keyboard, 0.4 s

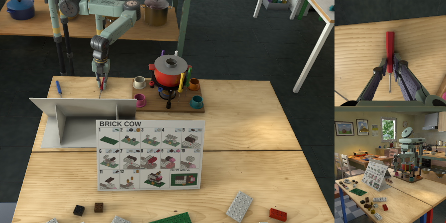R -250 1119 1275, 0 100 -9, 100 0 -1, 16. Base. Camera 1139, 7 71 70, 100 -9 0

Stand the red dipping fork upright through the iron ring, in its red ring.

> r5 q2 x16
